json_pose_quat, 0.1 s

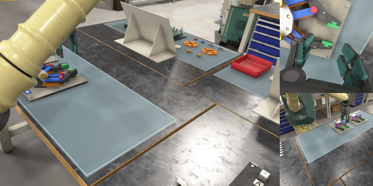R 721 -195 143, 0 0 -100, 78 -62 0, 66. Base. Camera -342 -632 648, 84 5 -54, 12 -99 9
{"arm": {"position": [0.721, -0.195, 0.143], "rotation": [0.001, 0.901, 0.434, 0.001], "gripper": 0.066}, "base": [0.000, 0.000, 0.000]}

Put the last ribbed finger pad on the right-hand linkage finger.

{"arm": {"position": [0.704, -0.195, 0.182], "gripper": 0.105}}
